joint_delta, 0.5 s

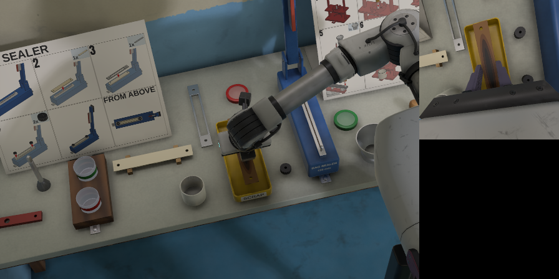R joints 7 94 -105 114 -118 84 111, 636 334 62, 45 0 -89, 0 -100 0, 31. Torso joints 657. Camera -313 453 1384, 60 -3 -80, -19 -98 -10

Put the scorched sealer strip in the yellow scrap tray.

R490470465480462480509469
